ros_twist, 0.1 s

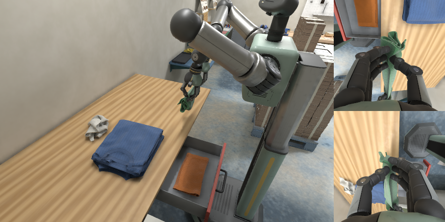R 392 -93 1122, 14 0 -99, -99 -3 -14, 3, tips 0 -7 143, 23 6 144, 0 13 147, -23 7 145. L 384 108 1121, 13 1 -99, 99 2 13, 4, tips 0 9 143, 23 -7 145, 0 -13 147, -23 -7 145. Base. Camera 130 1002 1635, 32 -77 -55, -91 -41 3

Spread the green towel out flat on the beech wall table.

right_twist: {linear: {x: 0.000, y: -0.004, z: 0.000}, angular: {x: 0.00, y: 0.00, z: 0.00}}
right_gripper: {position: 0.000}
right_thumb: {thumb_x: 0.000, thumb_y: 0.000, thumb_z: 0.000}
right_index: {index_x: 0.000, index_y: 0.000, index_z: 0.000}
right_middle: {middle_x: 0.000, middle_y: 0.000, middle_z: 0.000}
right_ring: {ring_x: 0.000, ring_y: 0.000, ring_z: 0.000}
left_twist: {linear: {x: 0.000, y: -0.004, z: 0.000}, angular: {x: 0.00, y: 0.00, z: 0.00}}
left_gripper: {position: 0.000}
left_thumb: {thumb_x: 0.000, thumb_y: 0.000, thumb_z: 0.000}
left_index: {index_x: 0.000, index_y: 0.000, index_z: 0.000}
left_middle: {middle_x: 0.000, middle_y: 0.000, middle_z: 0.000}
left_ring: {ring_x: 0.000, ring_y: 0.000, ring_z: 0.000}
cmd_vel: {linear: {x: 0.094, y: -0.274}, angular: {z: 0.01}}
